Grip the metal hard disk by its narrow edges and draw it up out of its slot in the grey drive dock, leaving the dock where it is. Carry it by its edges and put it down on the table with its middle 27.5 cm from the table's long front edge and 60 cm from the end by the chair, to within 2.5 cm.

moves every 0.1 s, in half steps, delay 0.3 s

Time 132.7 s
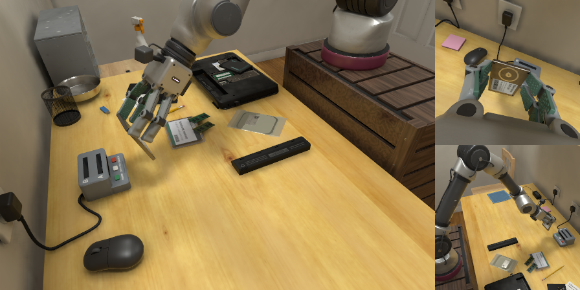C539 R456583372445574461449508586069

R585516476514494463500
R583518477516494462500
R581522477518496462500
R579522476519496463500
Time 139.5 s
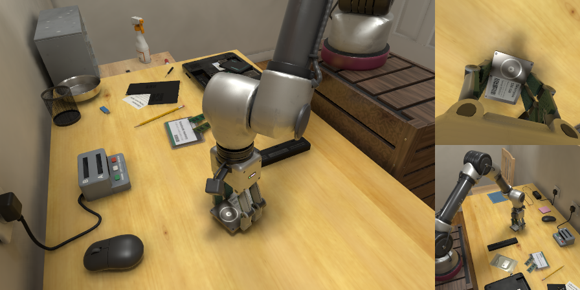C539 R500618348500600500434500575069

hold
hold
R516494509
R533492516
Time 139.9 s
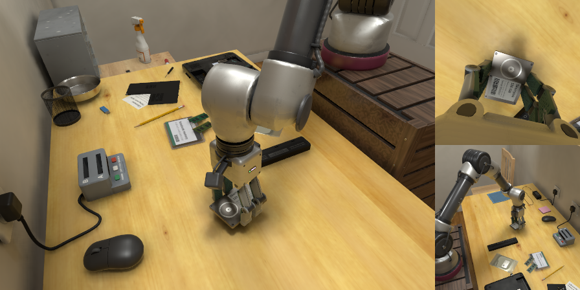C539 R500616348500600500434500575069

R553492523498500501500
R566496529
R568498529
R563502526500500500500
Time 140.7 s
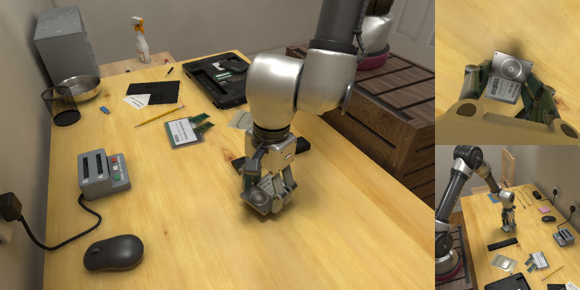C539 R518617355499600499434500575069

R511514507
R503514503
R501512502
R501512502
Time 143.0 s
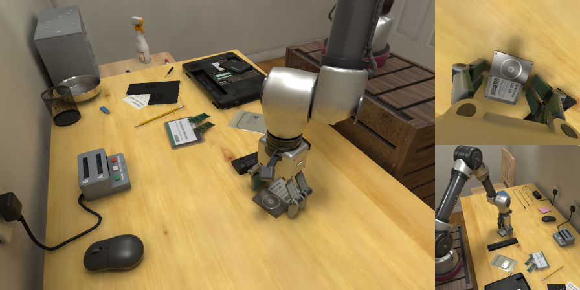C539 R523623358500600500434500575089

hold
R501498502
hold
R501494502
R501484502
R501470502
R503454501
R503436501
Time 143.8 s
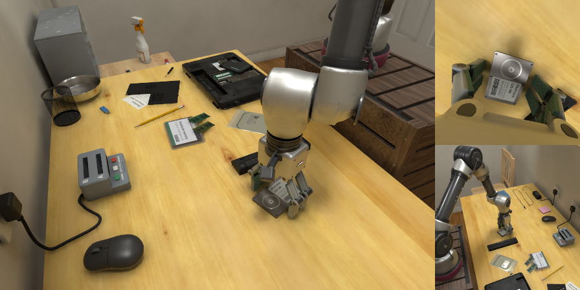C539 R523623357500600500434500575089

R501424502
R501420502
R501428502
R502444499
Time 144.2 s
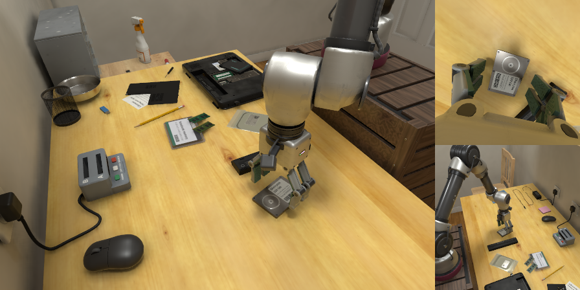C539 R523613357500600499434500575089

R500462500
R501480502
R501492502
hold
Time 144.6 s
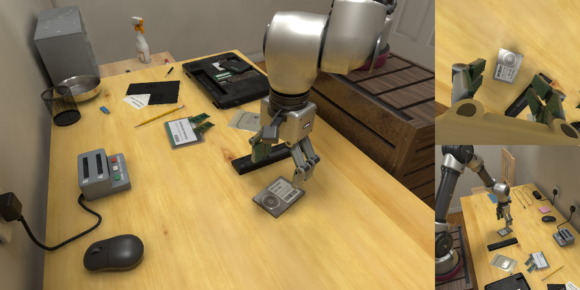C539 R523600357500600499434500575089

hold
hold
hold
hold
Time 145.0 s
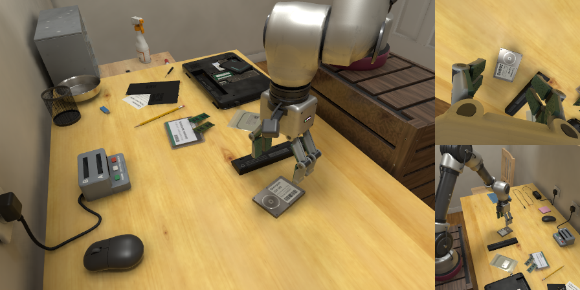C539 R523599358500600500434500575089

hold
hold
hold
hold
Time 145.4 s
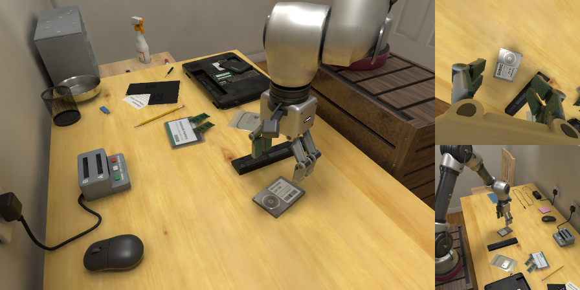C539 R523599358500600500434500575089

hold
hold
hold
hold
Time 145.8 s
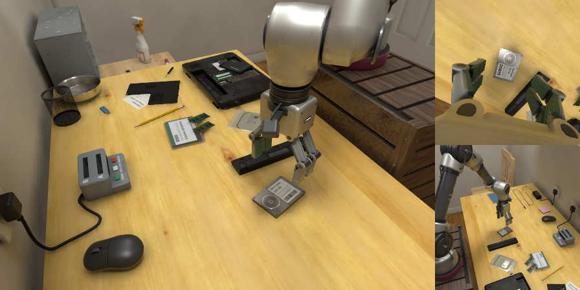C539 R523599358500600500434500575089

done
